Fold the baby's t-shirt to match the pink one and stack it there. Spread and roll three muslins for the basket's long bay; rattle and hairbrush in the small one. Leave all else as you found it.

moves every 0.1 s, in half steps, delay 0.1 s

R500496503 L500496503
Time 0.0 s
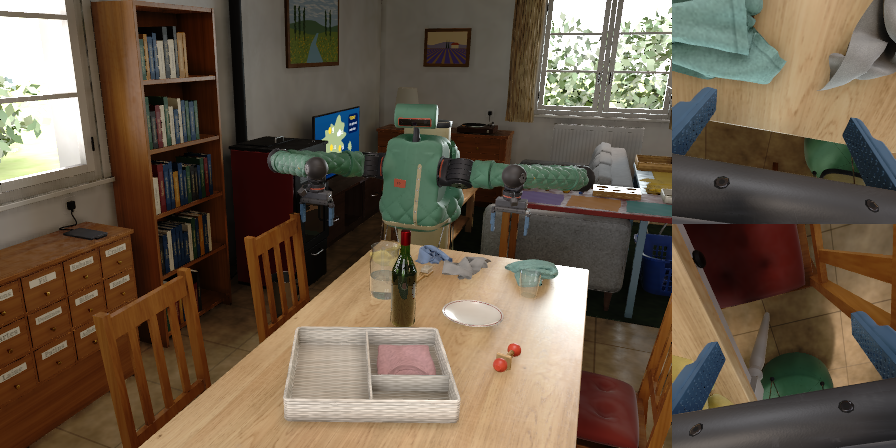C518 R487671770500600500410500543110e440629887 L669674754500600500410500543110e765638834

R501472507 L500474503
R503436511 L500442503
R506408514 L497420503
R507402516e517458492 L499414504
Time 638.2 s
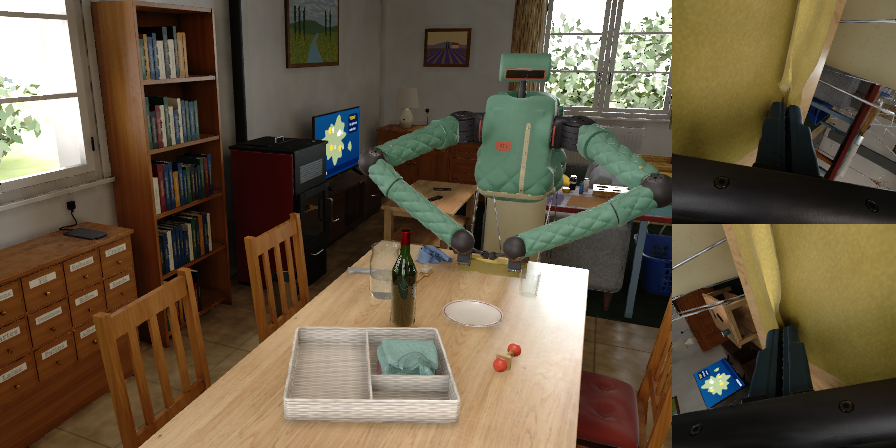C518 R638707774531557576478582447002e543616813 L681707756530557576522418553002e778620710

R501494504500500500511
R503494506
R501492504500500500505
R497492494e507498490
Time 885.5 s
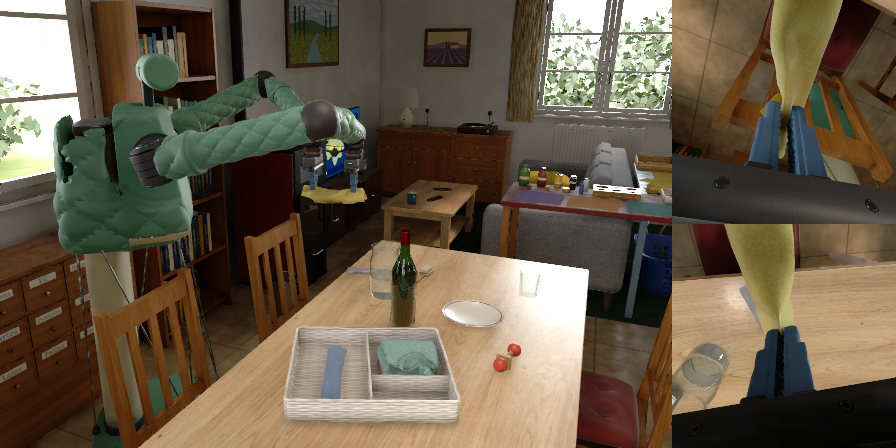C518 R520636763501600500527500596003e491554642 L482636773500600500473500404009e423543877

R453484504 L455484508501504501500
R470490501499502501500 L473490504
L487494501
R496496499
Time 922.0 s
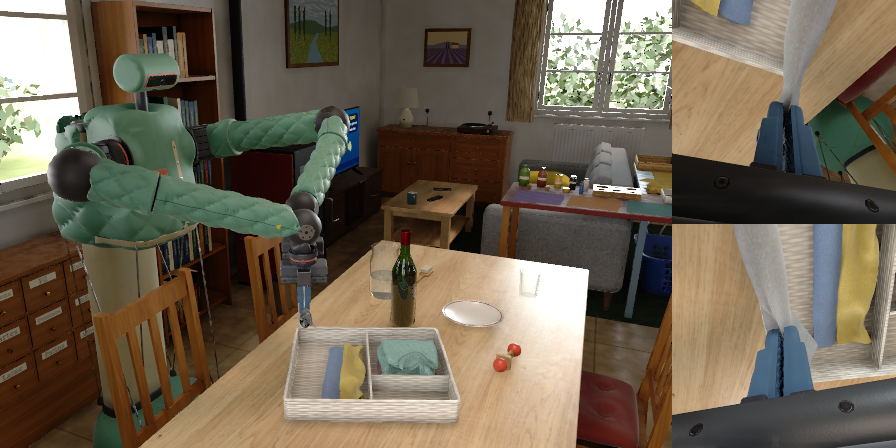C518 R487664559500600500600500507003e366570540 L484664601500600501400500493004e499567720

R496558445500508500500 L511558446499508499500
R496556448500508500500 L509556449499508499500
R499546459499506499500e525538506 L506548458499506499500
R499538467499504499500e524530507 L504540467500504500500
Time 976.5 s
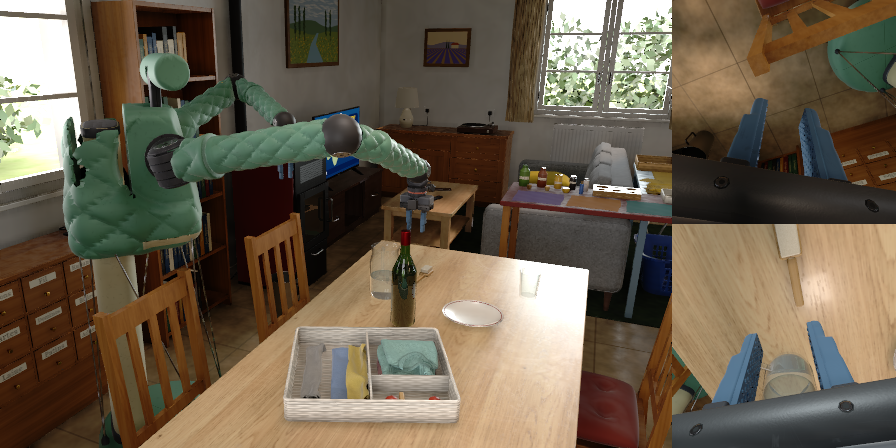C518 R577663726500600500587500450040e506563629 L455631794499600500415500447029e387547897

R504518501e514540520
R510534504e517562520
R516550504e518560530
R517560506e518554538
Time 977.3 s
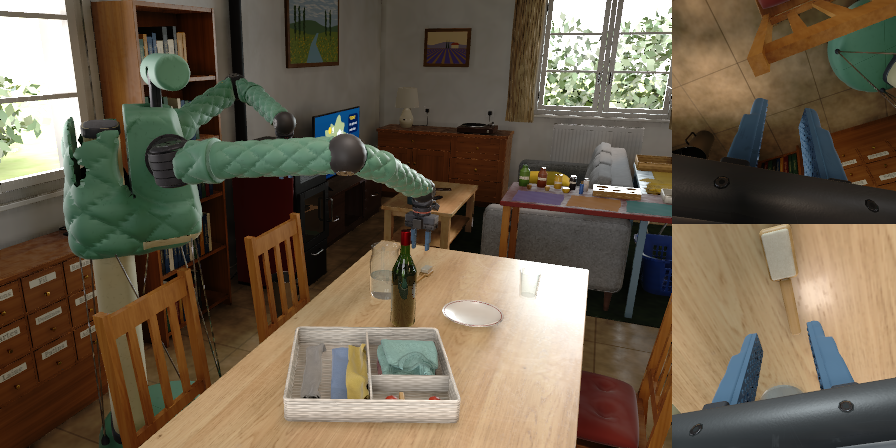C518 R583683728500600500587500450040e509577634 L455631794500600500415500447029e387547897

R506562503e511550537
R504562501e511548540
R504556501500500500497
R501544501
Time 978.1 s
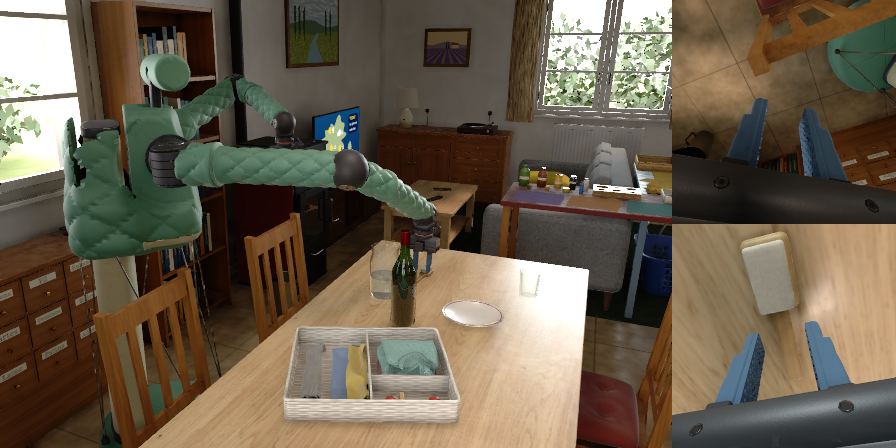C518 R585703728500600500587500450037e512589641 L455631794500600500415500447029e387547897

hold
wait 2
R499508499
R499518499500500500497
R497522500
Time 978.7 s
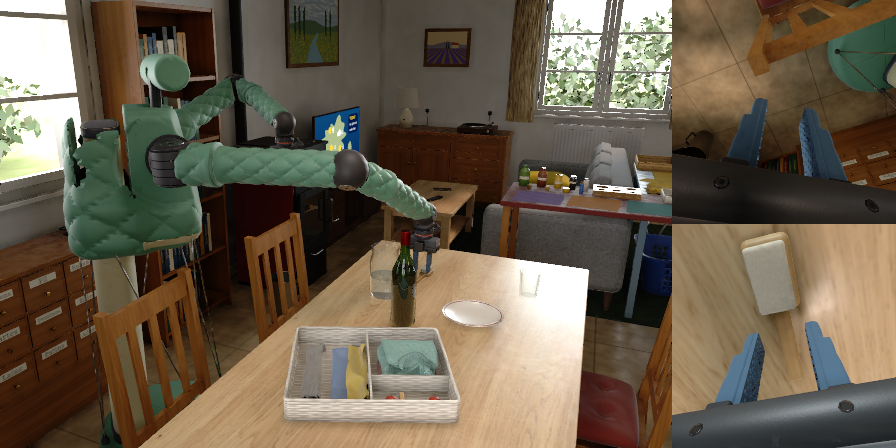C518 R585703728500600500587500450037e512589641 L455631794500600500415500447029e387547897

R497520500
R497516500501502499500
R499512499e504518524
R499504499e504514524
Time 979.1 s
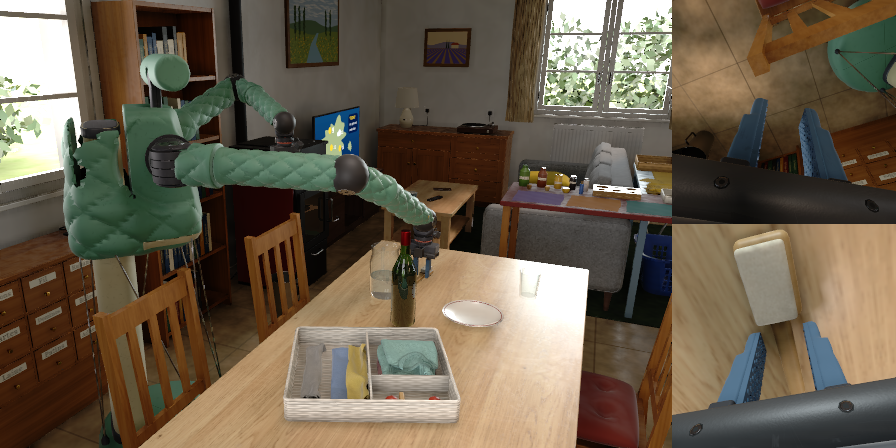C518 R585709728500600500586500450034e512593642 L455631794500600500415500447029e387547897

hold
hold
R497496500500500500466
hold
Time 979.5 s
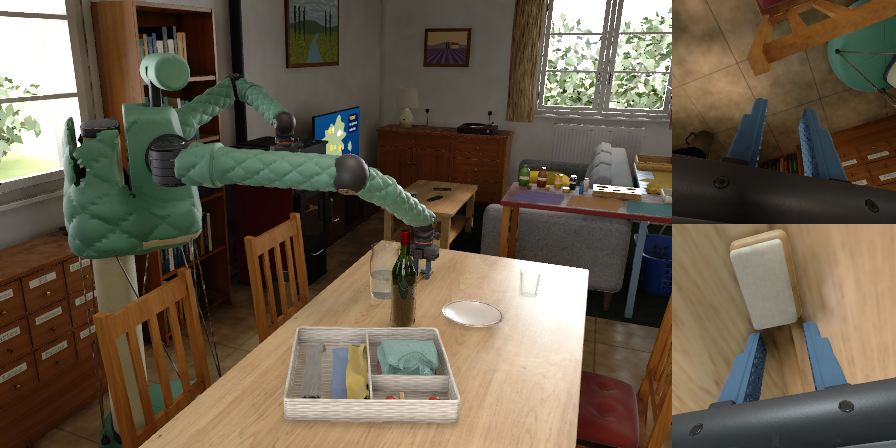C518 R585710728500600500586500449034e512592643 L455631794500600500415500447029e387547897

hold
hold
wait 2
R497482500
R497466500
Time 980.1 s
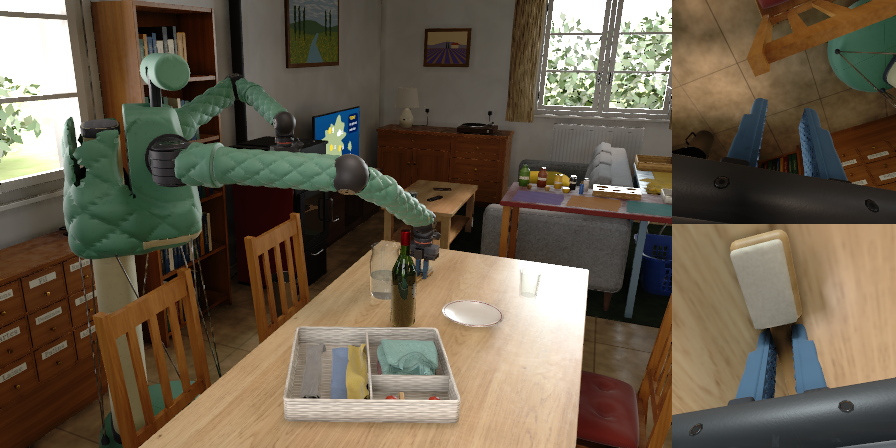C518 R585710728500600500586500449015e512592643 L455631794500600500415500447029e387547897

R499444501
R497430503e501478507
R496422504e500470506
R496428504e501476510
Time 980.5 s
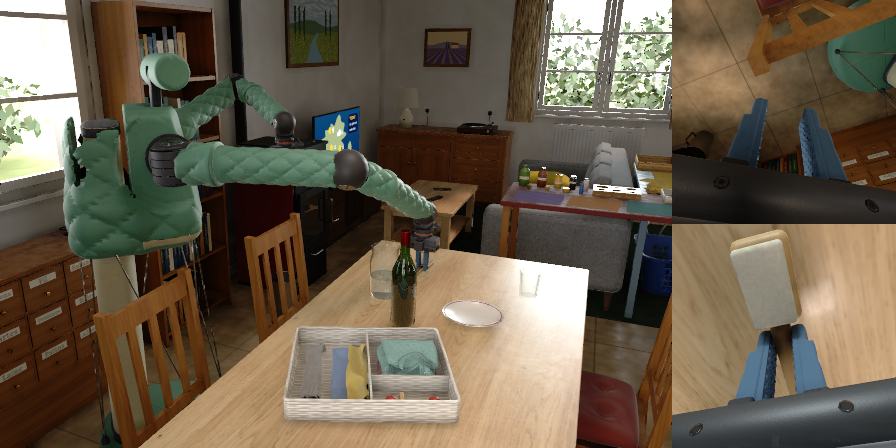C518 R585700729500600501586500449015e511587640 L455631794500600500415500447029e387546897

R496452501
hold
hold
hold
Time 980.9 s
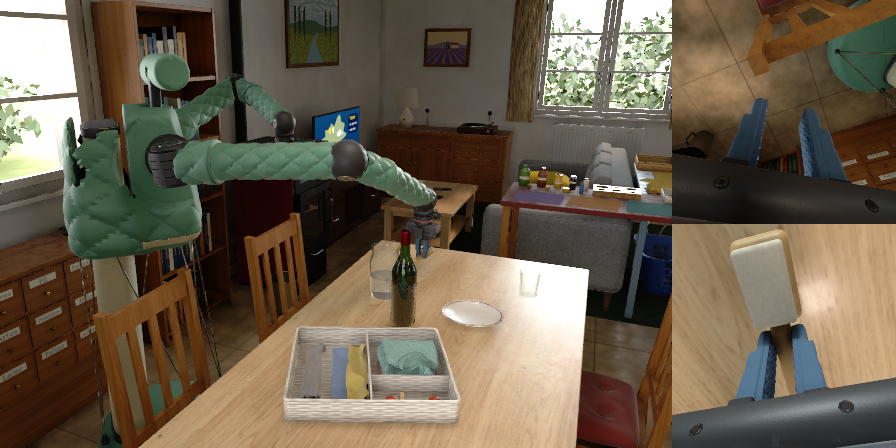C518 R584690729500600500586500449015e511582638 L455630794500600500415500447029e387547897

R499494501
R497490500
R497482500
R497476500499502499500
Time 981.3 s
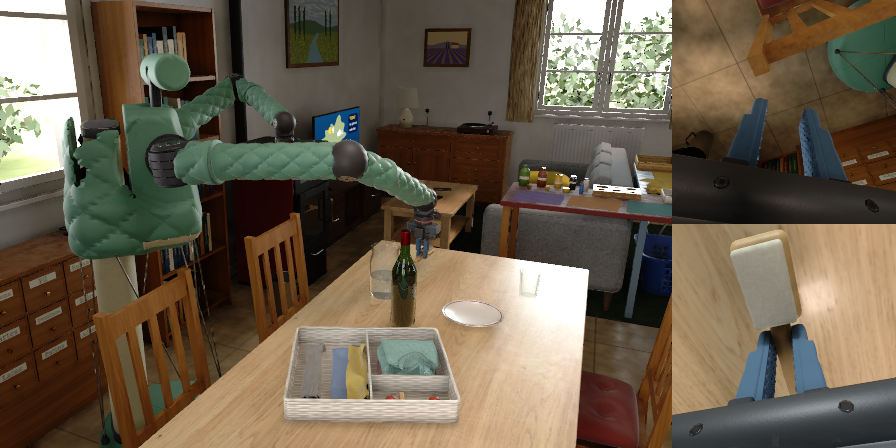C518 R584690729500600500586500449015e511581638 L455631794499600500415500447029e387547897

R497470500
R494466500500502500500
R494458500500504500500
R493452501500504500500e503488514
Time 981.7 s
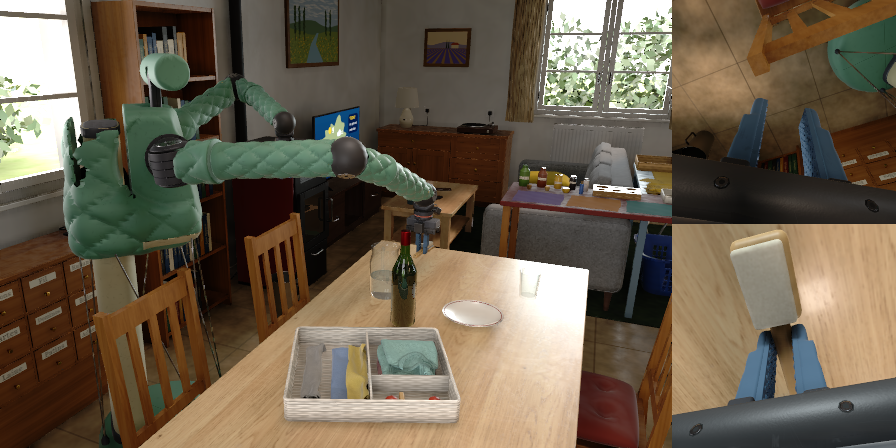C518 R584685729500600500585500448015e510579637 L455631794500600500415500447029e387547897

R492446500500504500500e500484508
R490442499500504500500e499482504
R487438499500506500500e499480504
R483434500499506501500e497476506
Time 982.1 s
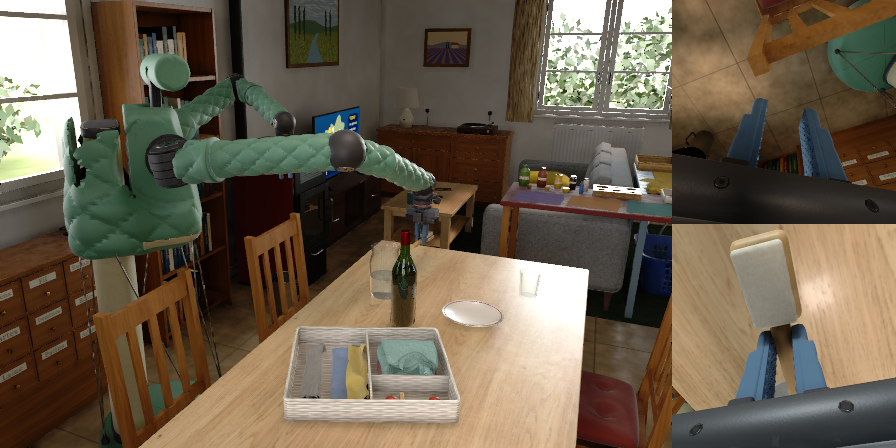C518 R583675729500600500584500445015e509573635 L455631794500600500415500447029e387547897

R480432500499506501500e496478501
R477430500500506500500e496478499
R475432500500508500500e494478497
R470434499500510500500e494478497
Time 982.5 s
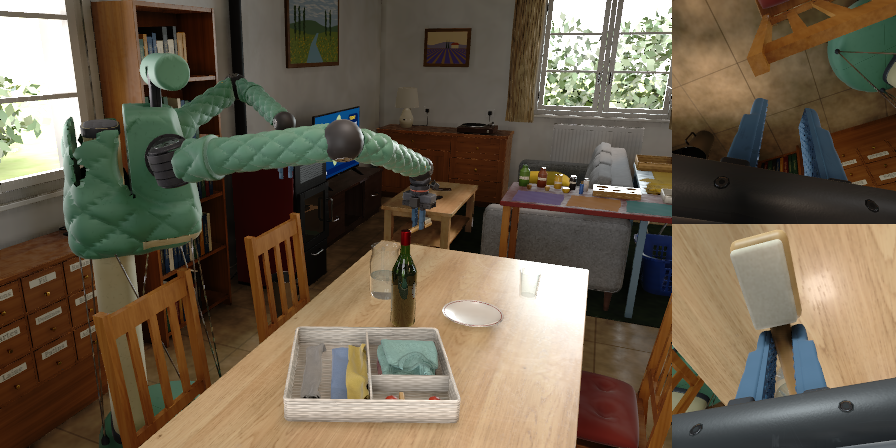C518 R580663729500600500581500442015e507566631 L455631794500600500415500447029e387547897

R462438496500508500500e493478493
R451442493500508500500e490476487
R435442489499508501500e486476477
R425442484500508503500e483476469
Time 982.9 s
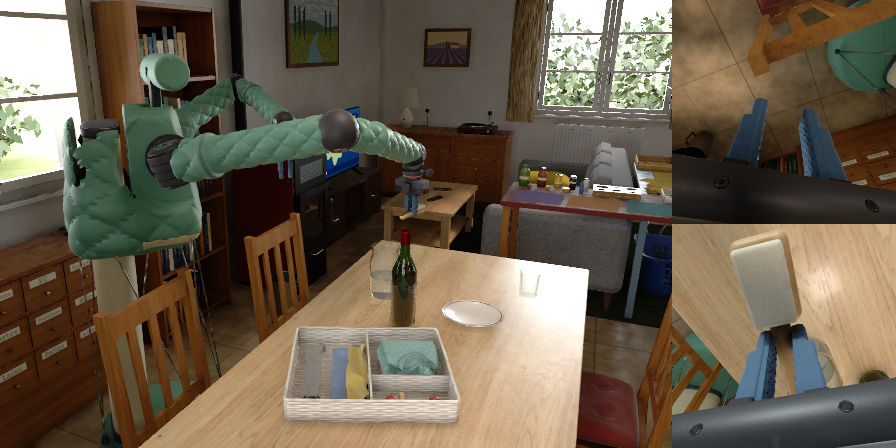C518 R573650729501600500578499437015e503558625 L455631794500600500415500447029e387547897

R415444480501510501500e479476462
R408448476500510500500e476478459
R405454470499508501500e475484455
R404456466499508501500e472486452
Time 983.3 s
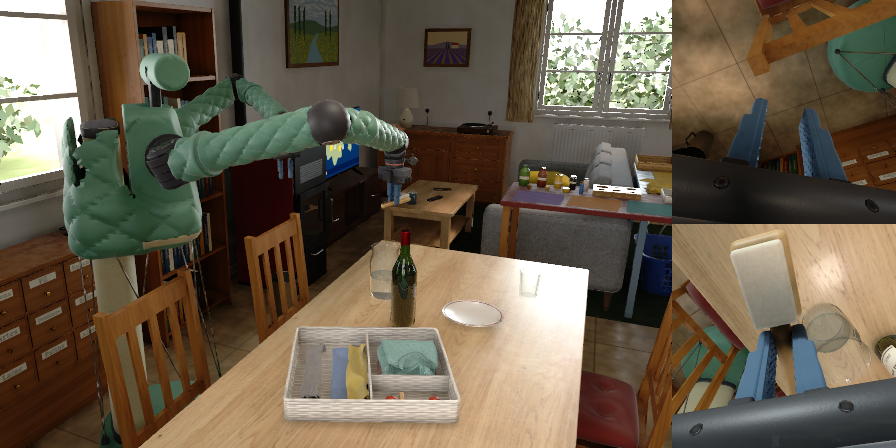C518 R557638725501600500573500432015e497552614 L455631794500600500415500447029e387547897

R408464462500508503500e472492452
R414472459500508503500e470498448
R424480452500510500500e470504448
R435488449500510500500e472512449
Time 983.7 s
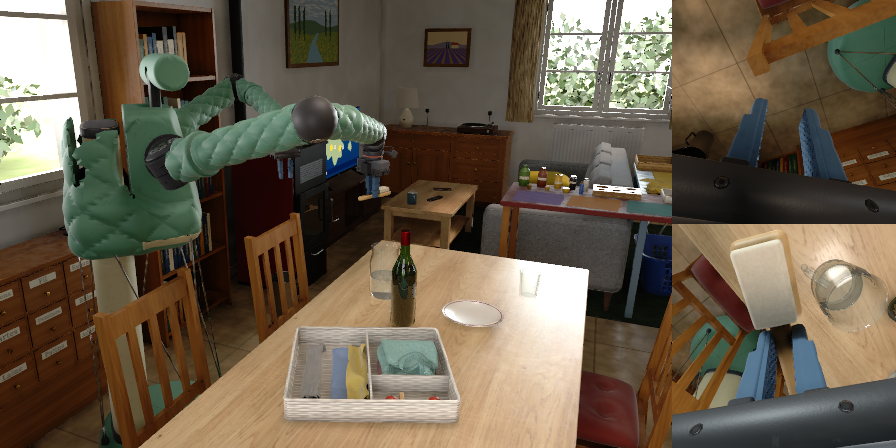C518 R535629716500600500568500427015e489549600 L455631794500600500415500447029e387547897

R441494443499508501500e470516448
R445496436499508501500e466520443
R448496431499510501500e462526439
R446496426500510500500e458546432
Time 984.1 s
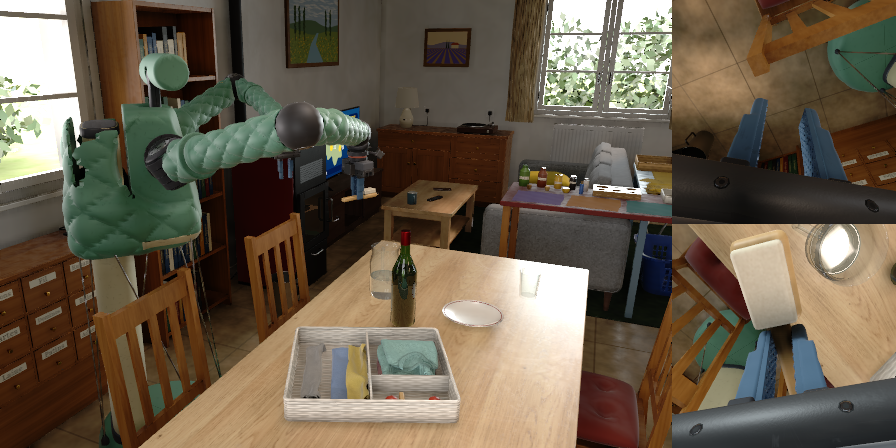C518 R522628704500600500563500422015e480552586 L455631794500600500415500447029e387547897

R445498422500508500500e453564428
R446498421499508501500
R446496421499508501500
R446496418500508500500
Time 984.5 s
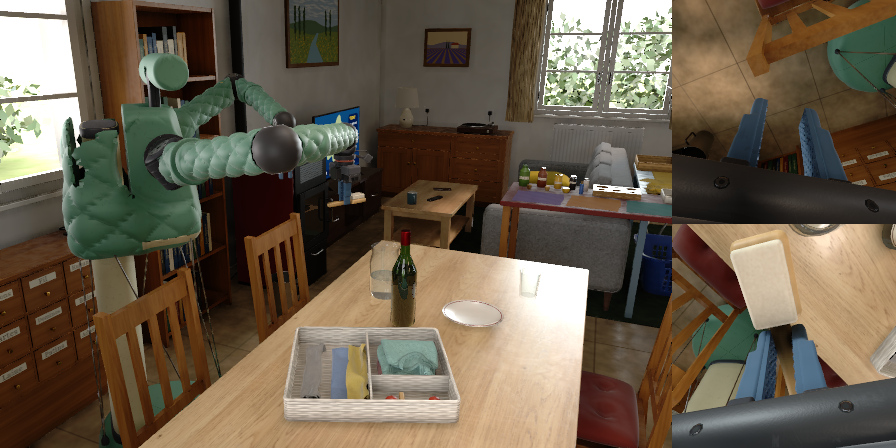C518 R511628687500600500558500418015e468564569 L455631794500600500415500447029e387547897

R449498421500508500500
R451498419499510501500
R455496421499510501500
R459496425499508501500
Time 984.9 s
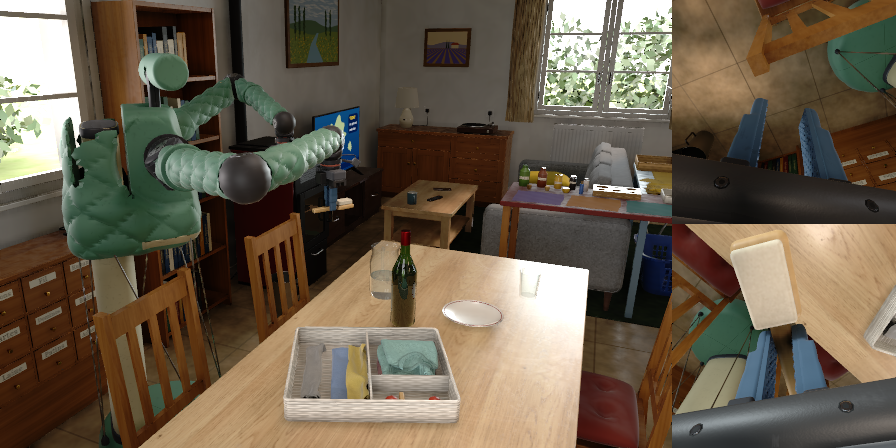C518 R502628672500600501553500415015e450578553 L455631794500600500415500447029e387547897

R463498426499508501500
R469500426499508501500
R477504426499510499500
R486508424499510499500e434566476
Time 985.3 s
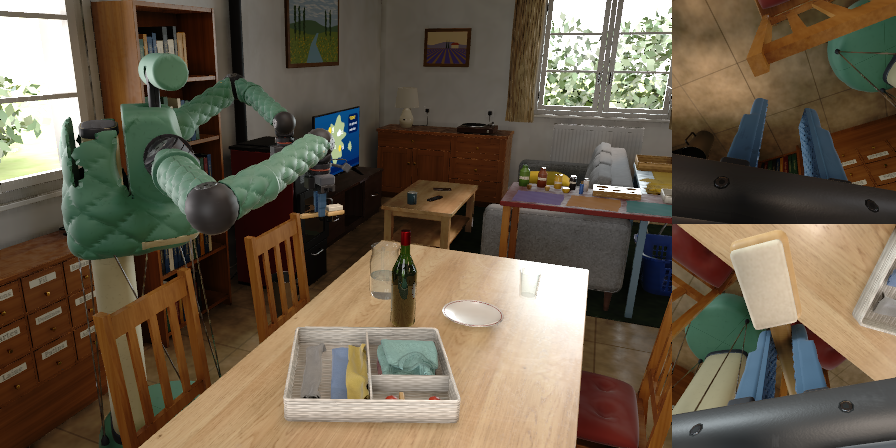C518 R493628653500600500547501412015e434592544 L455631794500600500415500447029e387547897

R496514419500508500500e435568480
R506518415500508500500e438560486
R511524412499510501500e439550487
R517524412497510500500e445542490
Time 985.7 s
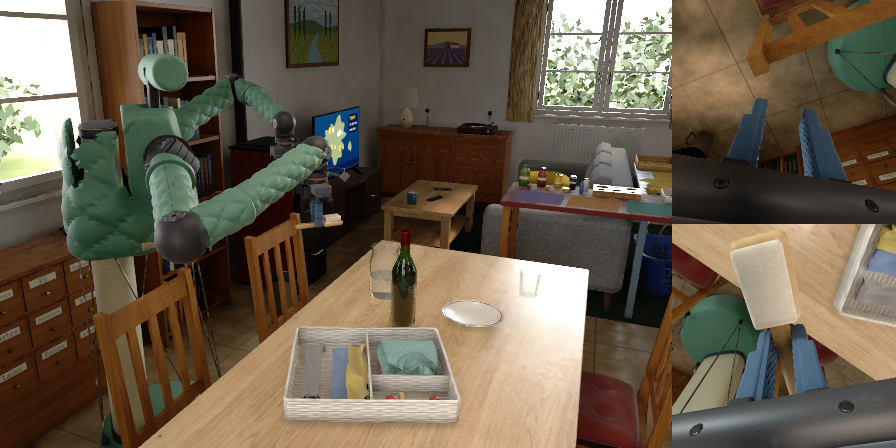C518 R492632636500600501541501409015e417608539 L455631794500600500415500447029e387547897

R524530414499508499500e455532494
R528530412499508499500e459528496
R533532411499510499500e466522497
R537532412499510499500e476512499
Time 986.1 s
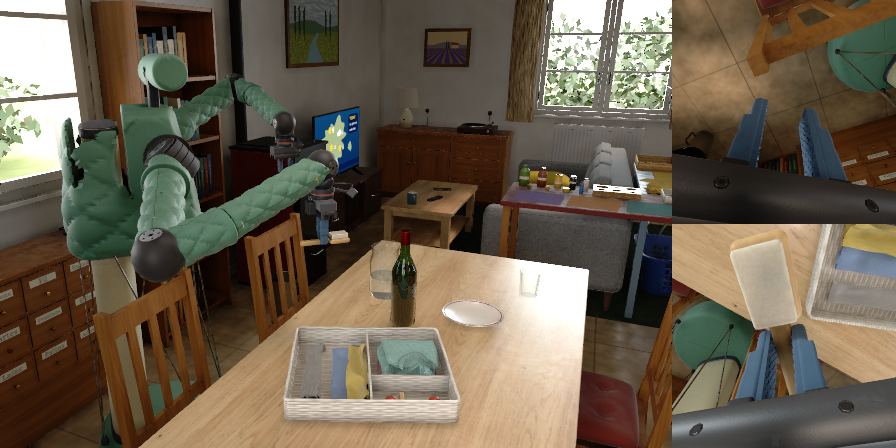C518 R497639617500600501535501406015e405617537 L455631794499600500415500447029e387547897

R538536414499508499500e483510500
R540534415499508499500e487504499
R540534421499508499500e497500500
R541532425499508499500
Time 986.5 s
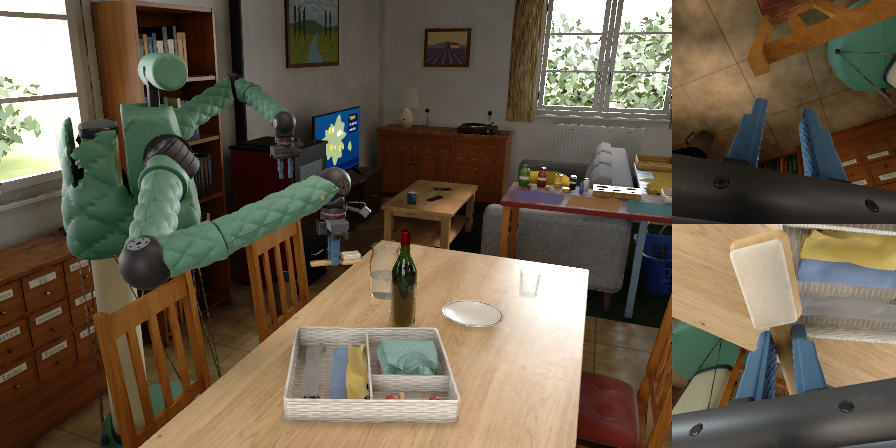C518 R506647598500600501528501404015e399621537 L455631794500600500415500447029e387547897

R541530428499510499500e506472494
R541530431499510499500e510462493
R544528434499508499500e520472497
R548526435499508499500e528478500
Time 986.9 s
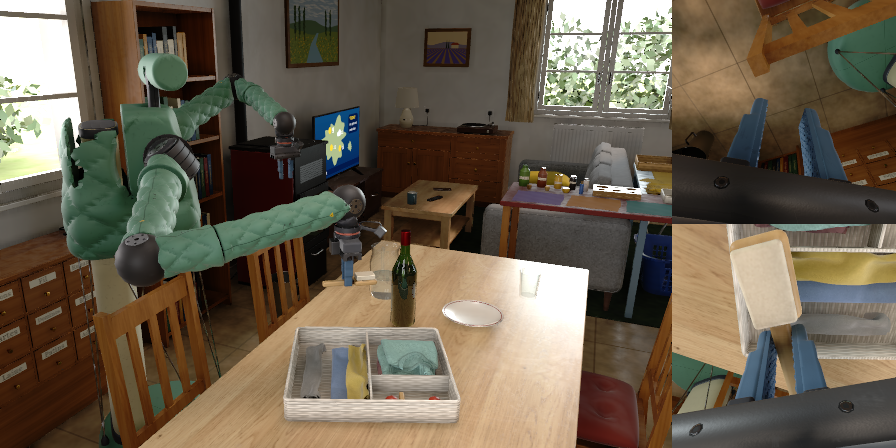C518 R514655582499600500522501402015e398618536 L455631794500600500415500447029e387547897

R554528432499508499500e537482503
R555528434499508499500
R558530434499510499500
R557532435499510499500
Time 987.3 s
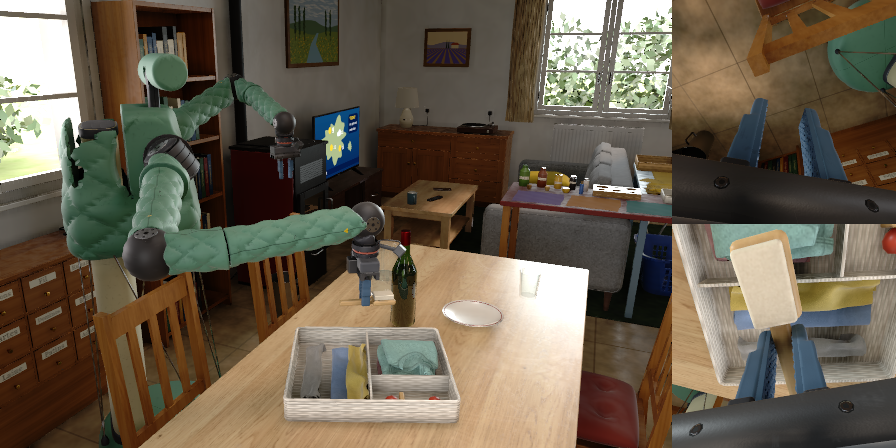C518 R526662567499600500516500401015e403614536 L455631794500600500415500447029e387547897

R555532439500508497500e554476509
R552530445500508497500e555474510
R548530449499508499500e555458510
R541532456499508499500e555450510
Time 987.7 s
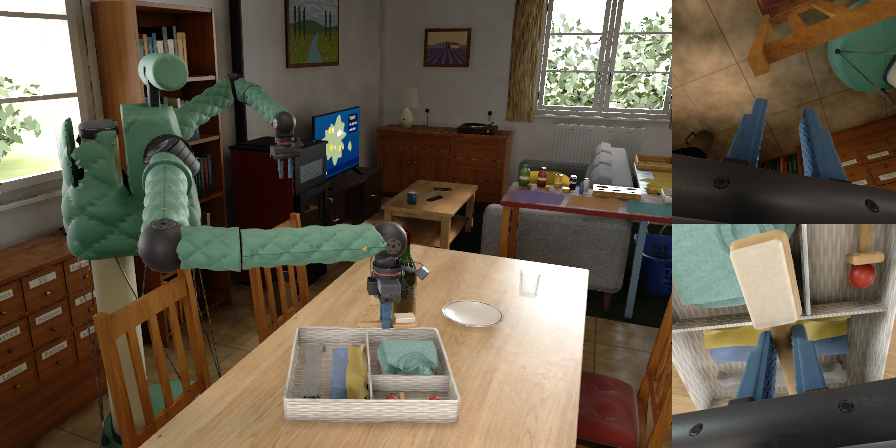C518 R538670553499600501509501400015e412609538 L455631794500600500415500447029e387547897

R537532460499506499500e554452511
R530530467499506499500e549462513
R524528473499506499500e548470514
R521528476500506497500e544470513
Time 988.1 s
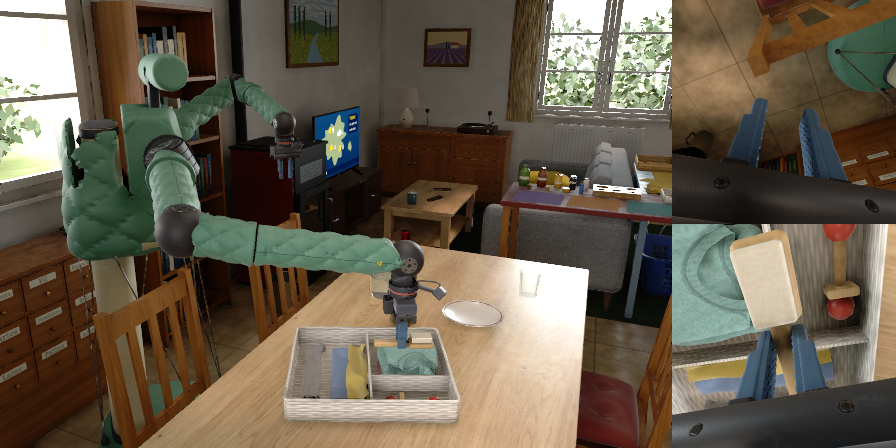C518 R546678544499600500504500400015e421601539 L455631794499600500415500447029e387548897

R516530482
R511530486500504500500
R510524487
R507522490499502499500
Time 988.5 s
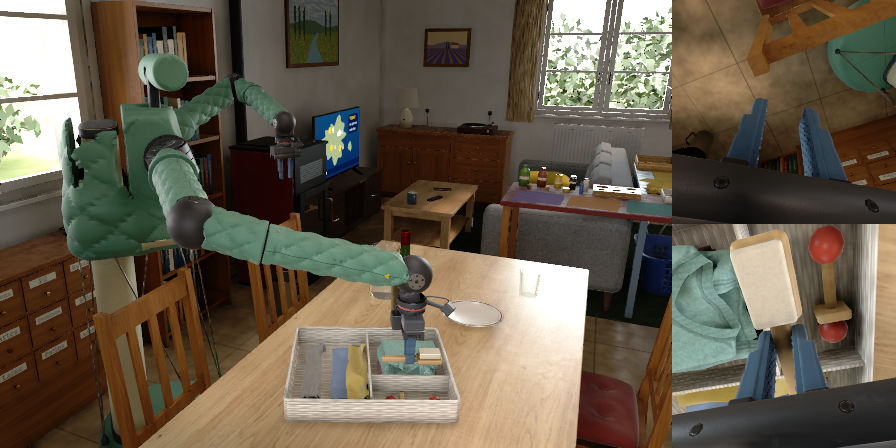C518 R549684540500600500501500400015e427597541 L455631794500600500415500447029e387547897

R504516493499502499500
R501512493
R500506497500502500500
R500502500
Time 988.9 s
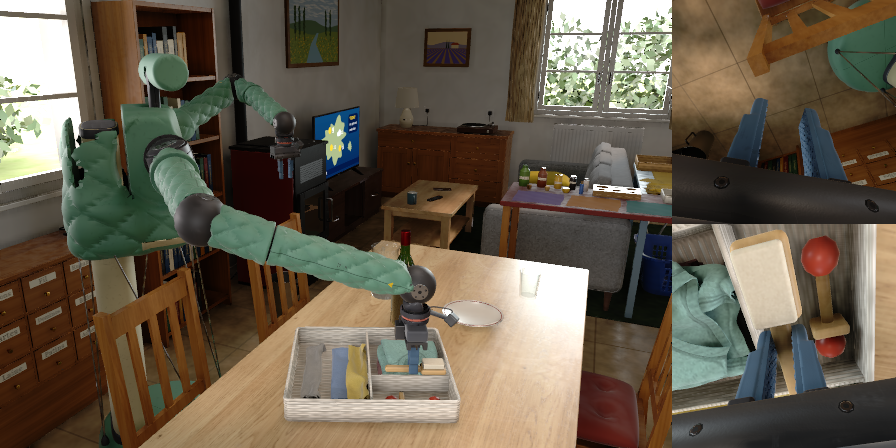C518 R551690537500600500499500400015e430596542 L455631794500600500415500447029e387547897

R499498501
hold
hold
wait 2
R497494503
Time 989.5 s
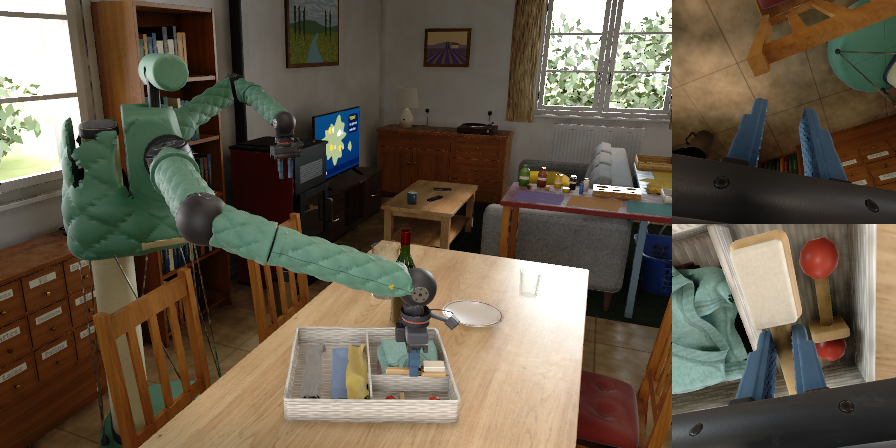C518 R552691537500600500498500400015e431596543 L455631794500600500415500447029e387547897

hold
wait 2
R496518501
R496542501
R496552501
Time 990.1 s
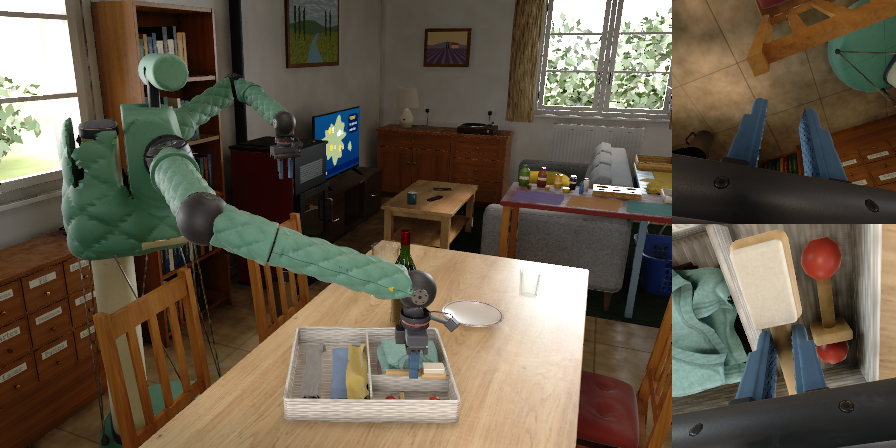C518 R552694537500600500498500400015e431596543 L455631794500600500415500447029e387547897

R497550500
R497536503
R496522501
R496514501
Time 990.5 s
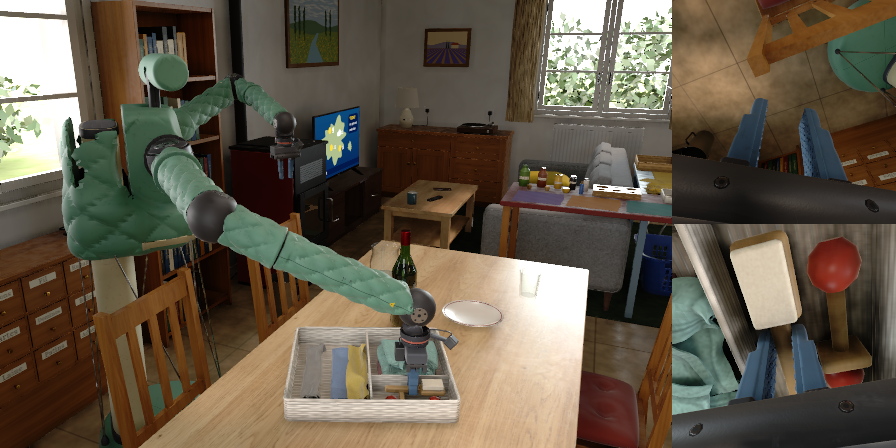C518 R552703537500600500498500400015e436595545 L455631794499600500415500447029e387547897

R496512501
R499508501
R499504501
R497502503
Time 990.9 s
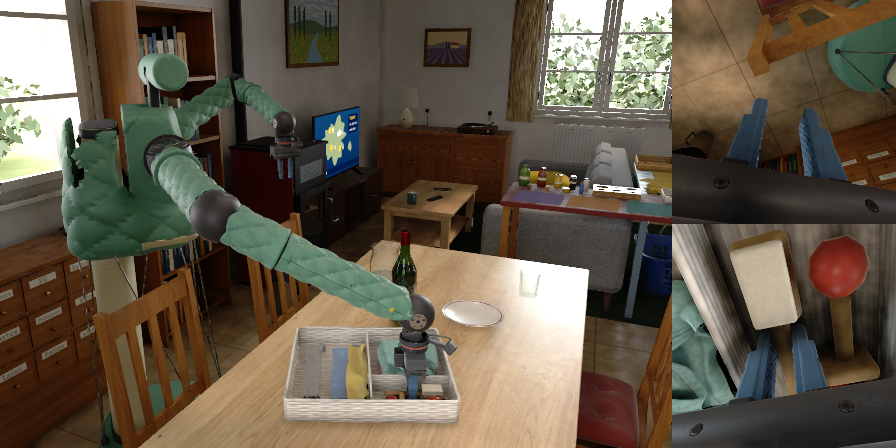C518 R552707537500600500498500400015e438595546 L455631794500600500415500447029e387547897

R496500501
hold
hold
R496496501500500500504
hold
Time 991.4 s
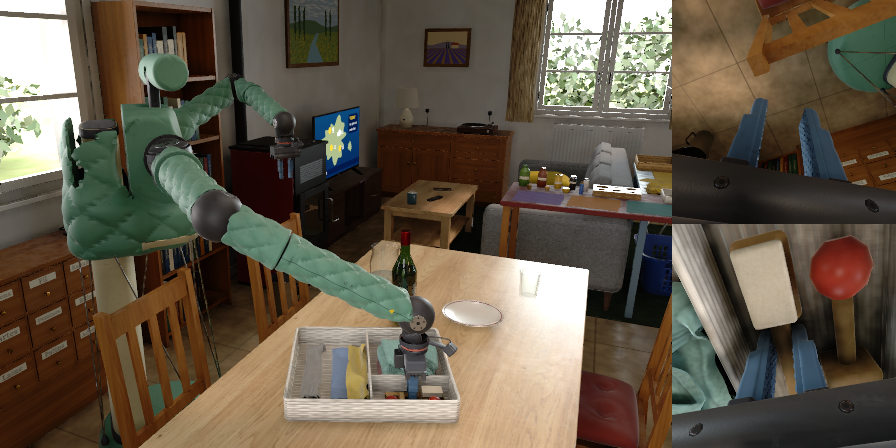C518 R552708537500600500498500400015e438595546 L455631794500600500415500447029e387547897

R497496500500500500510
R499494501
hold
hold
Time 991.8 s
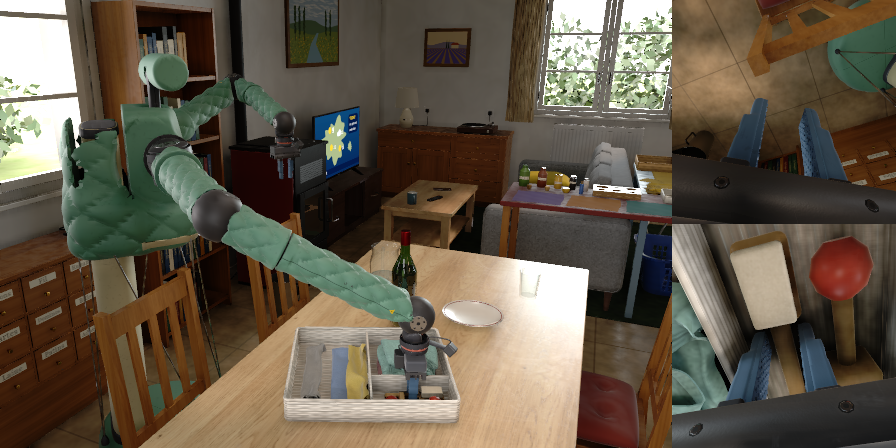C518 R552708537500600500498500400025e438595546 L455631794500600500415500447029e387547897

hold
R496496501500500500491
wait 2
R497494500
hold
R497494500499500499508
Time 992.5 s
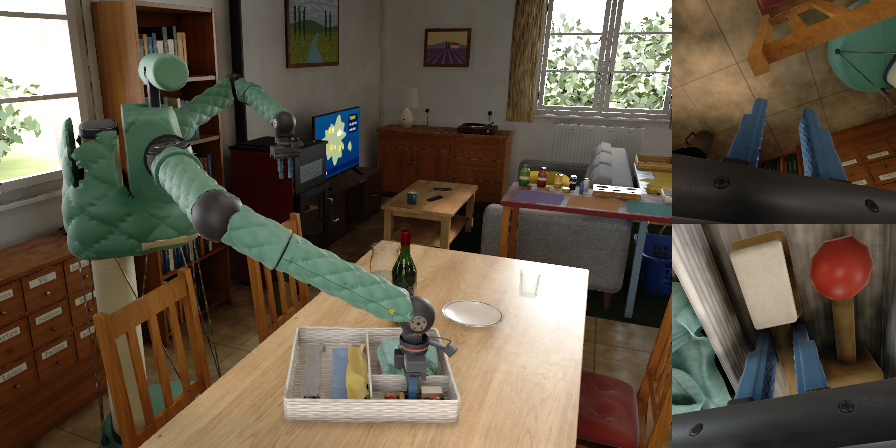C518 R552708537500600500498500400016e438595546 L455631794500600500415500447029e387547897

hold
R497496503
hold
R497492503
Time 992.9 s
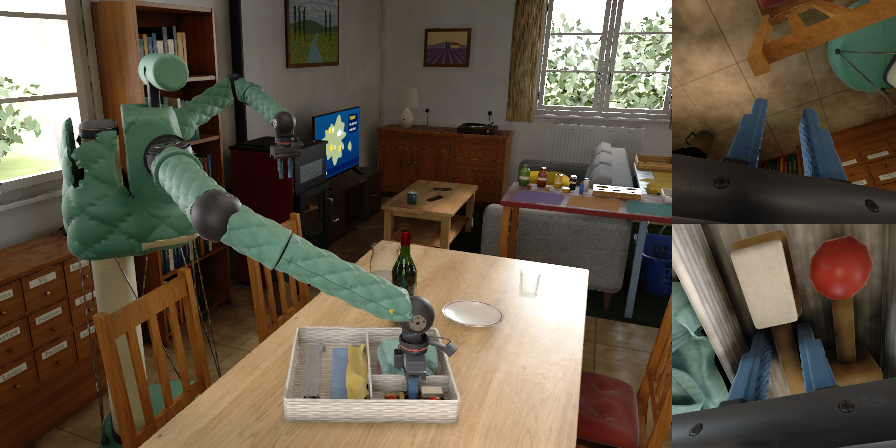C518 R552708537500600499498499400024e438595546 L455631794500600500415500447029e387547897

R497480500
R497468500
R496462501
R496458501500500500506
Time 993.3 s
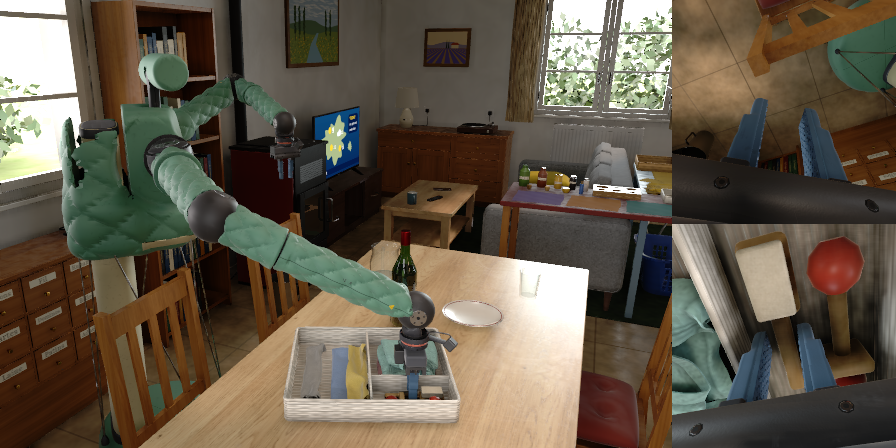C518 R552704537500600499498499400024e436595545 L455631794499600500415500447029e387547897

R497440500
R494426503501500501519
R480422503
R463430503500500500513
